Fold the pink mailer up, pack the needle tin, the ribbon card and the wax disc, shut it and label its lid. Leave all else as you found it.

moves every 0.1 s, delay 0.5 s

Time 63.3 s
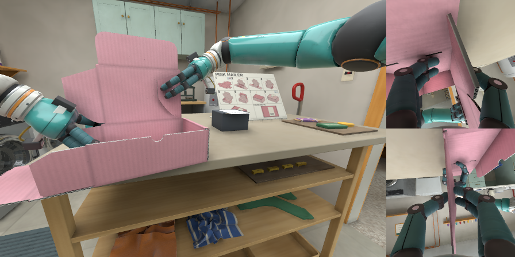C514 R484500345424553462540493409005t500491643i512512645m488515644e572480308 L455530327561563548463469587046t500533645i512471645m488469647e376482239 E487515

R511501502t500498500i500503500m500504500
R515501504t500498499i500504500m500504500 Li500464501
R517501505t500490500i500509500m500510501
R519501506t500479500i500518501m500521502
R520501507t500472500i500524501m500530501
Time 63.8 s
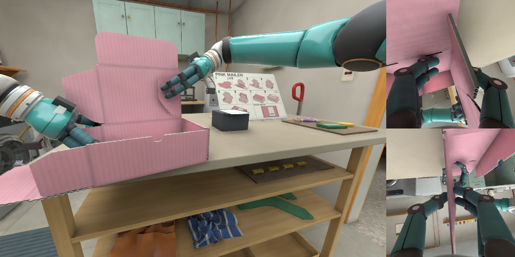C514 R485499345424553463540494409009t500489644i512513646m488516644e574480308 L455530327561562548462469587046t500533645i512471645m488469647e376482239 E487515

R520501508t500471499i500521500m500527500
R519501508t500486500i500514500m500513500
R524502503500500499500t500497501m500501500
R534504494501500497500m500494501
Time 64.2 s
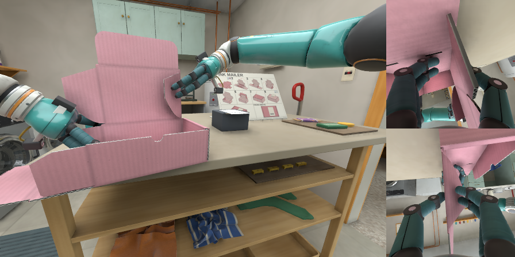C514 R493499346424553463540493409030t500477645i512522646m488527645e578480307 L455530327561563548463469587046t500533645i512471645m488469647e376482239 E487515

R536504481503499493500m500493501
R528501469506499487500t500501500m500495500
R518500461507499483500
R512501457508499482500
